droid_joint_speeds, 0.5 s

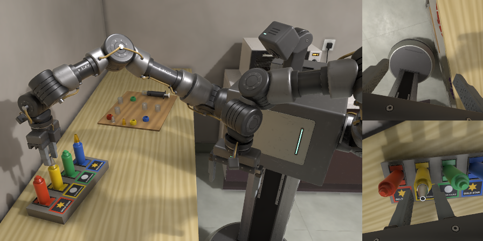R joints -42 139 6 67 -58 49 -8, 518 -629 163, 0 0 -100, -93 -37 0, 33. L joints 138 -5 -105 105 -56 41 -154, 384 -46 214, 0 0 -100, 0 -100 0, 110. Torso joints 622. Base. Camera 966 117 742, -76 -43 -49, -50 87 1

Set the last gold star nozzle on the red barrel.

[0.42, 0.08, -0.28, 0.11, -0.18, 0.14, -0.22, 0.70, 0.00, -0.01, 0.00, -0.01, 0.00, 0.00, 0.00, 0.00, 0.000, 0.000, 0.000, 0.000]
